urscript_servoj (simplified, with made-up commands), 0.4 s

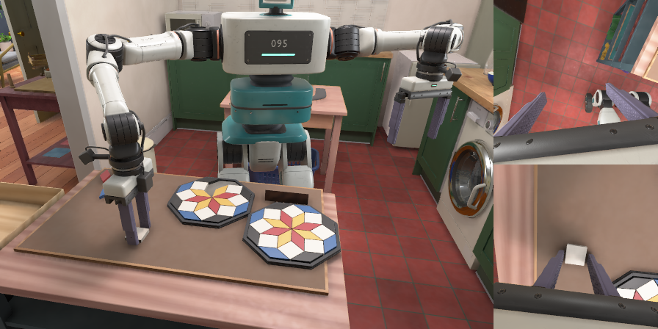R joints 94 51 -113 74 -82 71 -51, 533 -384 24, 0 0 -100, -96 29 0, 51. L joints 117 81 -108 123 -82 95 -127, 350 360 166, 0 0 -100, 20 -98 0, 128. Torso joints 252. Base. Camera 1180 -199 545, -88 9 -48, 10 100 1
right: servoj([1.6375, 0.8880, -1.9788, 1.2968, -1.4308, 1.2384, -0.8952])
right: rq_move(154)
left: servoj([2.0346, 1.4130, -1.8804, 2.1436, -1.4279, 1.6538, -2.2160])
left: rq_move(0)
set_torso([0.252])
set_base([0.000, 0.000, 0.0000])

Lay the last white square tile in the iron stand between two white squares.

right: servoj([1.6469, 0.8913, -1.9755, 1.2986, -1.4271, 1.2513, -0.8972])
right: rq_move(184)
set_base([0.000, 0.000, -0.0002])
